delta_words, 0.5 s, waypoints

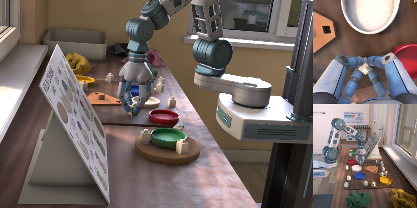R -34 470 1408, 0 100 0, 51 0 -86, 21, tips 0 -18 159, 21 0 158, 0 22 159, -20 0 159. Camera 509, 3 31 95, 100 -9 0

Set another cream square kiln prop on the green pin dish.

R up 10 close 17t500510495i489500494m500486493r515500493
